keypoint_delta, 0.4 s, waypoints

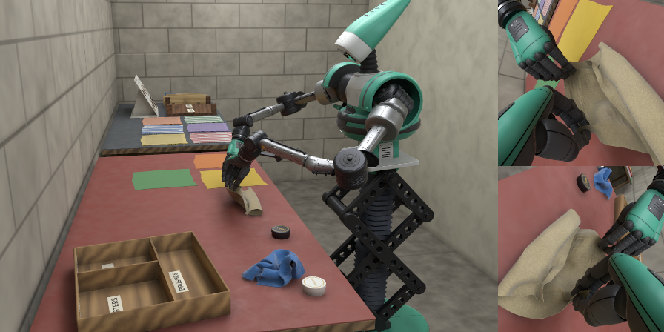R -62 562 1799, -36 93 -6, 17 0 -99, 0, tips 14 45 122, 21 56 126, 4 53 124, -12 49 122, -28 52 109. L -51 554 1647, -36 93 -7, 17 -1 -99, 0, tips 17 -44 122, 21 -58 125, 4 -57 124, -13 -53 122, -28 -55 109. Base. Camera 641, 0 28 96, 100 0 0

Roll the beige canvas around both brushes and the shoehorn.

R536499504475489497475490497t503519491i500485494m501495498r500500500l500499500 L538498506477489495477489495t501483492i500512496m500505498r500500500l500500500 B500500500
